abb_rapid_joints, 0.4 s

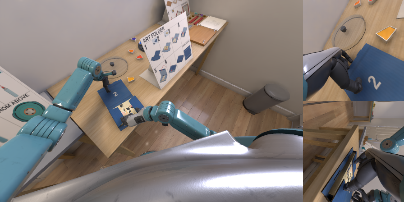R joints 10 18 -42 122 34 -54 -83, 377 31 27, 71 28 -65, -35 94 2, 51, tips 9 2 124, 12 92 125, 7 44 72. L joints 56 12 -44 70 23 -83 41, 597 128 15, -24 -2 -97, -97 -10 24, 38, tips 15 -11 113, 15 -83 115, 6 -44 75. Torso joints 287. Base. Camera 140 -19 527, 49 -14 -86, -27 -96 0
T_ROB_R: MoveAbsJ [9.6,17.6,-41.6,121.7,34.0,-53.6,-82.5], vmax, fine, tool0;
T_ROB_R: g_MoveTo 51.1;
T_ROB_R: Set_thumb [9.1,1.6,124.2];
T_ROB_R: Set_index [11.6,91.6,125.2];
T_ROB_R: Set_middle [6.5,43.7,72.3];
T_ROB_L: MoveAbsJ [55.8,12.1,-44.3,70.3,23.5,-83.4,40.9], vmax, fine, tool0;
T_ROB_L: g_MoveTo 37.5;
T_ROB_L: Set_thumb [15.0,-10.7,113.4];
T_ROB_L: Set_index [15.0,-82.6,114.7];
T_ROB_L: Set_middle [6.1,-43.7,74.6];
Set_torso [287.5];
Set_base [0.0,0.0,0.0];

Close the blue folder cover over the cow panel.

T_ROB_R: MoveAbsJ [9.9,17.4,-42.0,120.2,33.7,-54.2,-82.7], vmax, fine, tool0;
T_ROB_R: g_MoveTo 53.8;
T_ROB_R: Set_thumb [15.3,-0.2,124.5];
T_ROB_R: Set_index [14.8,93.0,125.8];
T_ROB_R: Set_middle [6.5,43.7,73.3];
T_ROB_L: MoveAbsJ [50.8,14.3,-45.9,79.2,18.4,-82.4,45.7], vmax, fine, tool0;
T_ROB_L: g_MoveTo 37.2;
T_ROB_L: Set_thumb [14.9,-11.2,113.1];
T_ROB_L: Set_index [15.0,-82.6,114.0];
T_ROB_L: Set_middle [6.1,-43.7,74.7];
Set_base [-0.1,0.1,0.0];
